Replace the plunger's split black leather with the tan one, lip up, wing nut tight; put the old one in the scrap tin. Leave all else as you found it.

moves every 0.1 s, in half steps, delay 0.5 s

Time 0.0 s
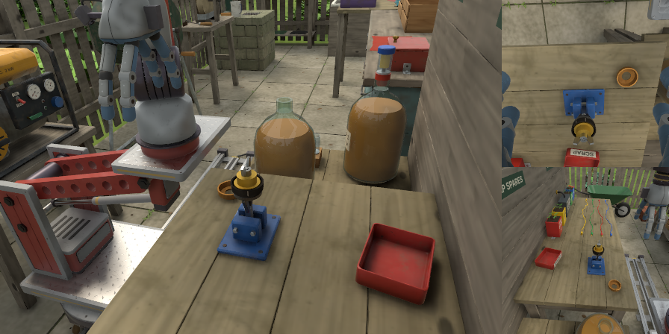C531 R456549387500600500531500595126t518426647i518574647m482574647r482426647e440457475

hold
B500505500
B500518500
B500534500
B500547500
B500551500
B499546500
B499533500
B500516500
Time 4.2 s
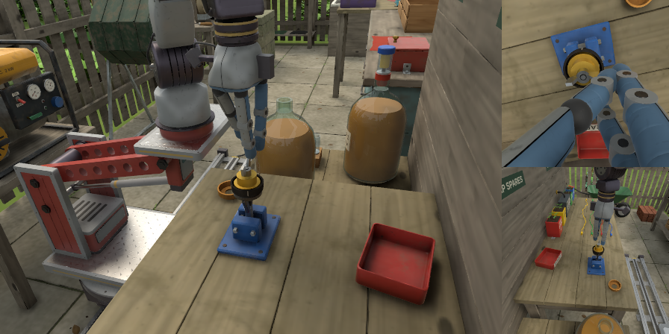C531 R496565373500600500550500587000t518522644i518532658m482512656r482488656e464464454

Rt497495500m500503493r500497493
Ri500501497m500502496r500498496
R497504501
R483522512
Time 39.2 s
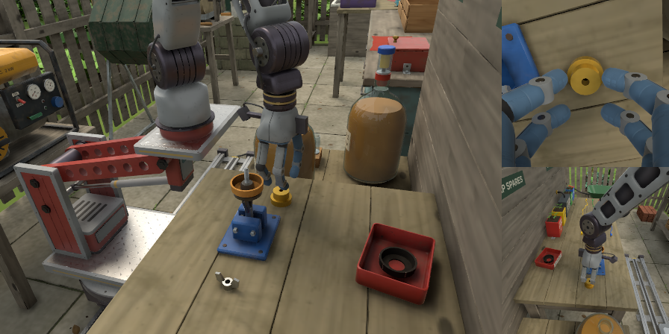C531 R512599398500600500550500587029t518477647i518522646m482522647r482477647e476467452

R499500502
Rt500502500i500499500m500499500r500502500
Rt500505500i500496500m500495500r500505500
Rt500505500i500492500m500492500r500509500
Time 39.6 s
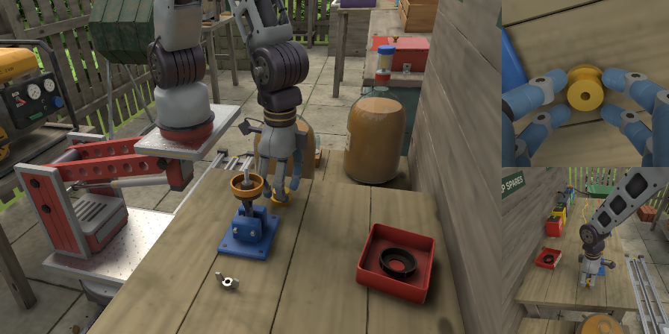C531 R512606398500600500550500587029t518477647i518523646m482522647r482477647e479470447

Rt500505500m500495500r500505500
Rt500505500m500495500r500506500
Rt500505500i500495500m500496500r500504500
Rt500504498i500495498m500494498r500507498
Rt500507497i500489496m500488496r500512495
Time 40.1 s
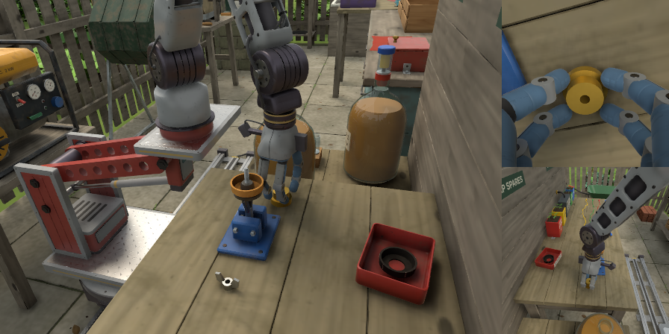C531 R512607398500600500550500587026t518479647i518522646m482521647r482479647e479470447

Rt500507497i500488495m500488495r500513494
Rt500507497m500488495
Rt500507497i500489495r500513495
Ri500488495m500488495
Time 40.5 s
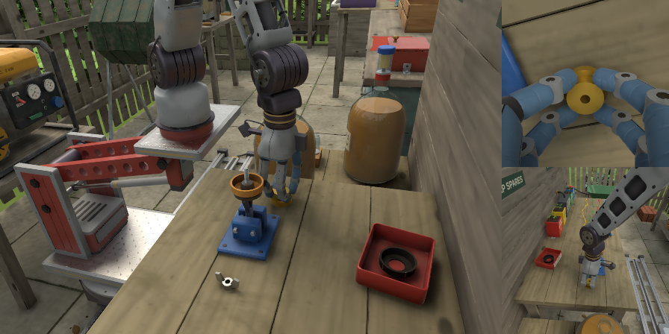C531 R512607398500600500550500587011t518486647i518514647m482514647r482486647e479470447

Rr500513494
R500496500t500508497r500514494
R499472497i500487494m500487494
R496440494
R489408482m500486494r500515493
R481390469t499508496i500486494r500516493
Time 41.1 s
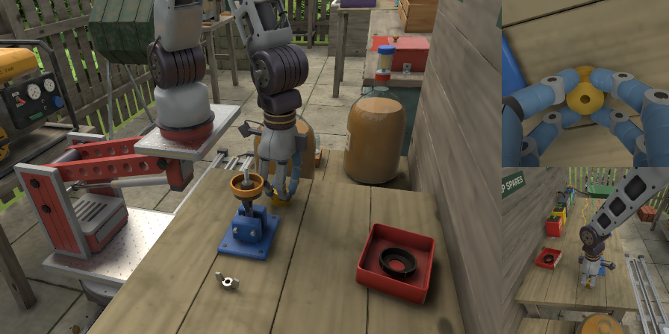C531 R512608398500600500550500587007t519488645i518512646m482512646r482488646e479470447

R472382456t499509496i500485493m500485493r500517492
R467386447
R462394440
R460402435
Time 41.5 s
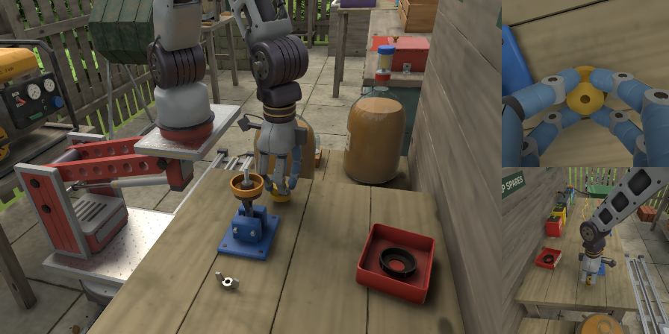C531 R511602397500600500550500587006t519489645i518511645m482511645r482488646e477468450

R457424431
R460454435
R469502452
R484540473
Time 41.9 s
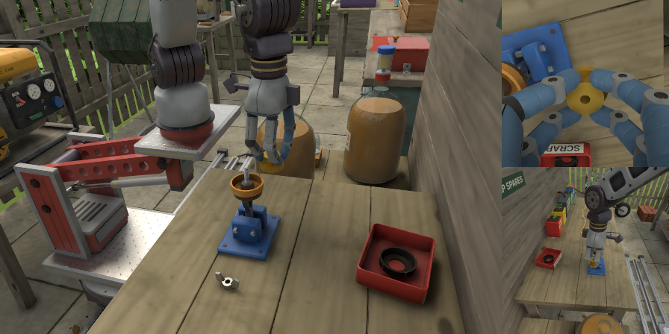C531 R507582391500600500550500587006t519489645i518511645m482511645r482489646e468463458

R494552489
R499540497
R500520500
hold
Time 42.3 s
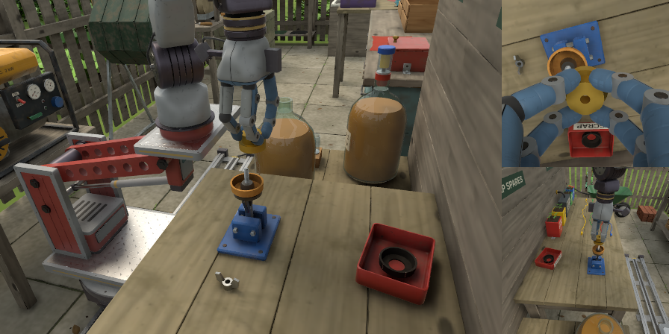C531 R498563376500600500550500586006t519489645i518511645m482511645r482489646e464463456

R500500500
hold
hold
R500502500
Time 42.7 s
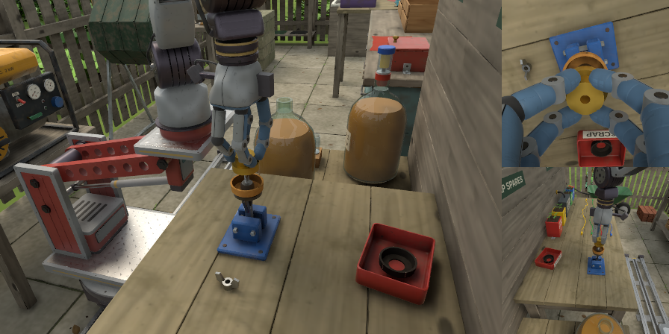C531 R495571372500600500550500587006t519489645i518511645m482511645r482489646e465465451

R502506501
R502510501
R500514500
R500518500
R500522500
R500522500
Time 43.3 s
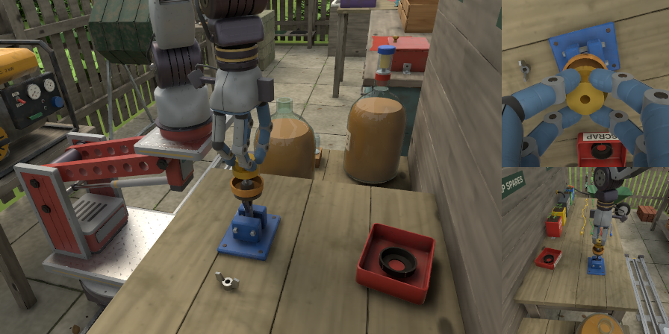C531 R495573372500600500550500587006t519489645i518511645m482511645r482489646e465465450

R500520500
R500514500
R500510500t499507497i501487495m501487495r501514494
R500502500t500503499i500495498m500495498r500505498
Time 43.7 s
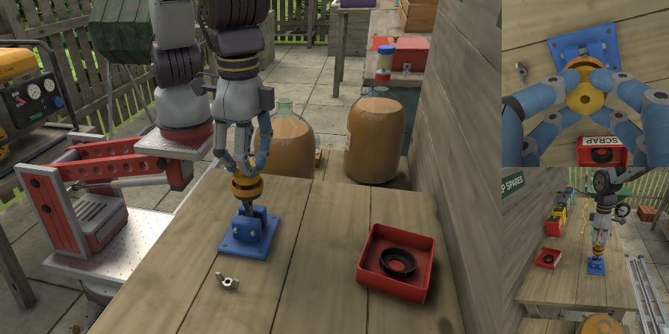C531 R495576372500600500550500587006t519489645i518511645m482511645r482489646e466466449

R500498500t500499500i500501500m500501500r500499500
hold
Rt500499500m500501500
Ri500500499r500500499
